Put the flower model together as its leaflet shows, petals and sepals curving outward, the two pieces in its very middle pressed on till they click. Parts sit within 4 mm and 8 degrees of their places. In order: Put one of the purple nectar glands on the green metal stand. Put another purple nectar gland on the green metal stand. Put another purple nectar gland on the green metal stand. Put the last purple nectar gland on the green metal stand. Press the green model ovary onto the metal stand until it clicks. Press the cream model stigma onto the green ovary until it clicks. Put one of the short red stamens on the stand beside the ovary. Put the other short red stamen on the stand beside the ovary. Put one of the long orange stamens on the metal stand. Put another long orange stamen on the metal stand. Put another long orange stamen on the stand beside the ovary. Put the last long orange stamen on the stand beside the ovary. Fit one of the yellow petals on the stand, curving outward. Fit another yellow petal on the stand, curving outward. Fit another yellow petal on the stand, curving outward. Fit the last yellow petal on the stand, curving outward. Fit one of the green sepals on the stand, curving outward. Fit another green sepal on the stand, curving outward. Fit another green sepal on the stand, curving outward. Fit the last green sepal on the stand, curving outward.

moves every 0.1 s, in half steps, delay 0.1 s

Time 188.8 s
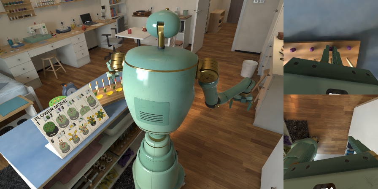C535 R671714497501600500595499469110e602671473 L419713613494598517595500531011e461643552

L495402505
L487386495
L472386479
L447406453
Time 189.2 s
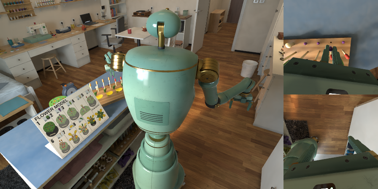C535 R671714497501600500595499469110e602671473 L419693612494598517595500531011e469635555

L427434432
L413460416498502500500
L408478409
L405490406
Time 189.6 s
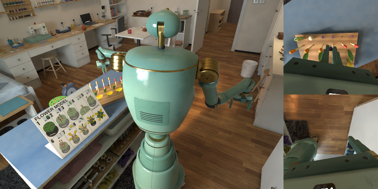C535 R671714497501600500595499469110e602671473 L404676596495598517595500530011e469629558

L403496404
L405500406
L403500404
L405498406
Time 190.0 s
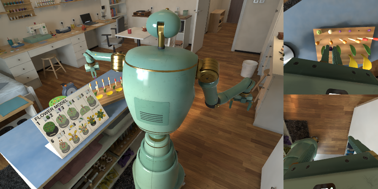C535 R671714497500600500595499469110e602671473 L385675575495598517595500530011e457629558

L405496406
L405496404
L403498404
L403498404
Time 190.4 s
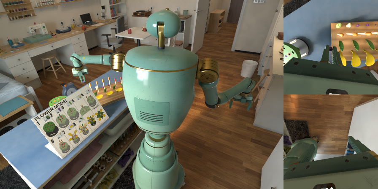C535 R671714497500600500595499469110e602671473 L366673554495598517595500530011e439629556

L403498404
L403496404
L403496404
L403498404
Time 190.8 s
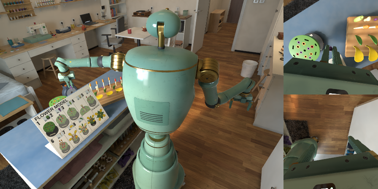C535 R671714497500600500595499469110e602671473 L347672534495598517595499530011e418628547

L403502404498500502500
L408516411
L419530424500500502500
L446544451
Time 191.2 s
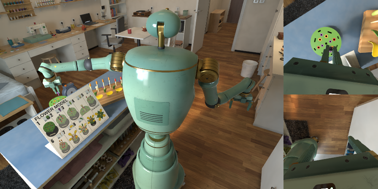C535 R671714497500600500595499469110e602671473 L329673515496599517596499529011e399625531

L470552479
L486546497
L491530502
hold
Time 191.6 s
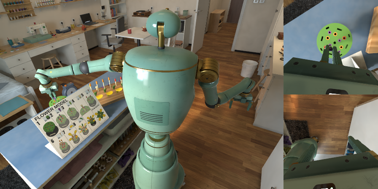C535 R671714497500600500595499469110e602671473 L325680510495598517596500529011e394627523

hold
hold
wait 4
L491510502
L489514502500500502500
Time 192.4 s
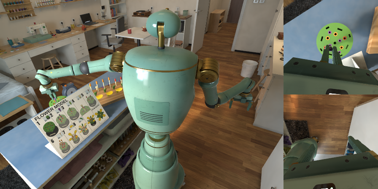C535 R671714497501600500595499469110e602671473 L325681510494598517596500529011e394627523

L489516502501500504500
L489518502
L492518500
L492518500
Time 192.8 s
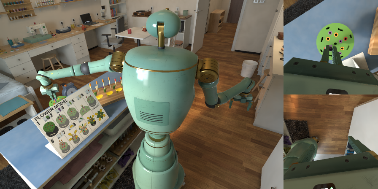C535 R671714497501600500595499469110e602671473 L325683510492598517596502529011e395629523

L491518502
L491518502
L491518502
L491518502
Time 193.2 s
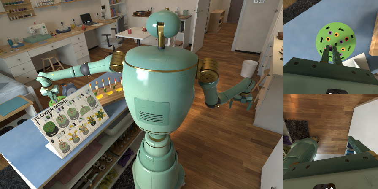C535 R671714497501600500595499469110e602671473 L325685510492598517596502529011e395630522

L491520502
L492518500
L492514500
hold
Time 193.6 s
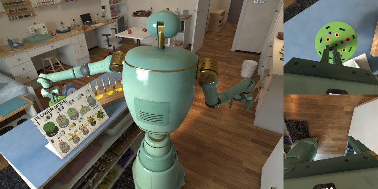C535 R671714497501600500595499469110e602671473 L325688510492598517596502529011e395631521

hold
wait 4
L490506500
hold
hold
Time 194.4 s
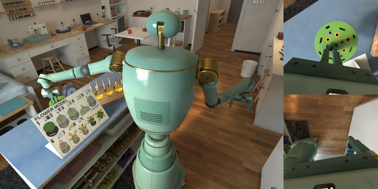C535 R671714497501600500595499469110e602671473 L325688510492598517596502529011e395631521

L491506502500500500511
hold
hold
hold
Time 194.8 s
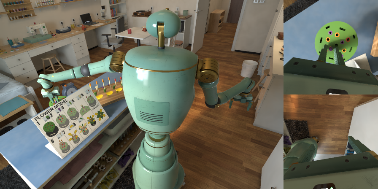C535 R671714497501600500595499469110e602671473 L325688510492598518596502529022e395631521

hold
L492494500
L493478503
L510464521498498500500
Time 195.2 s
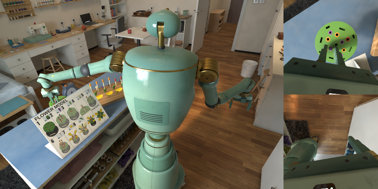C535 R671714497501600500595499469110e602671473 L325686510492598517596502529022e395631522

L535460545498496500500
L560472571500496498500
L576490587500494498500
L583504595500494498500
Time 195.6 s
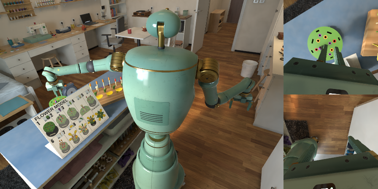C535 R671714497501600500595499469110e602671473 L334679519492598517595502532022e402629533

L584506597500494498500e607506580
L584506597500494498500
L584508597500494498500
L584508597500494498500
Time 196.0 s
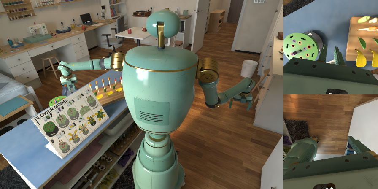C535 R671714497501600500595499469110e602671473 L353679538491598517593502537022e422632547

L586508598498494498500
L585506595498494498500
L585508595500494498500
L586508598500494498500
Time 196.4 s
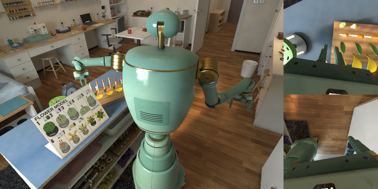C535 R671714497501600499595499469110e602671473 L371679558491598516591502541022e442632556

L585506595500494498500
L584506597500494498500
L585508595498494498500
L585508595498494498500
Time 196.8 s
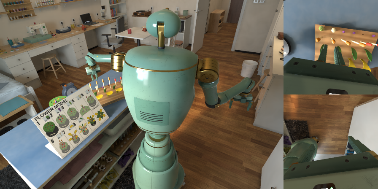C535 R671714497501600499595499469110e602671473 L390680577491598516589501545022e460629558

L585508595
L586506598500494500500
L588508598500494500500
L588510600500494498500
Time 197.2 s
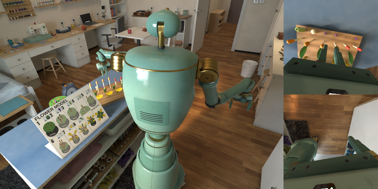C535 R671714497501600500595499469110e602671473 L406680593491598515588501548022e472627558

L584516597500494498500
L581532595500494500500
L576554589500496500500
L554584568500496498500
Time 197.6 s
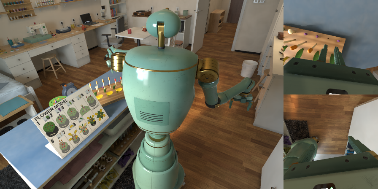C535 R671714497501600500595499469110e602671473 L426684615490598514585501553022e476625558

L526604541
L507600522
L499574514
L497548512
